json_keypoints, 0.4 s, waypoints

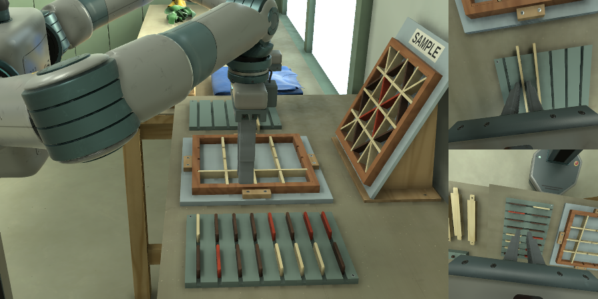R 529 -289 156, 0 0 -100, 0 100 0, 18. L 610 353 15, 0 0 -100, -100 0 0, 18. Camera 455 -1127 602, 4 90 -43, 100 -4 0
{"right": {"points": [529.9, -289.0, 276.4, 529.3, -308.0, 156.4, 529.3, -270.0, 156.4]}, "left": {"points": [610.5, 352.4, 135.2, 591.2, 352.8, 15.3, 629.3, 352.9, 15.2]}}

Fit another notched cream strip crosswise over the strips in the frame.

{"right": {"points": [529.3, -290.4, 276.1, 529.1, -309.4, 156.1, 529.2, -271.4, 156.1]}, "left": {"points": [610.7, 353.5, 134.4, 600.2, 353.1, 14.4, 620.3, 352.9, 14.3]}}
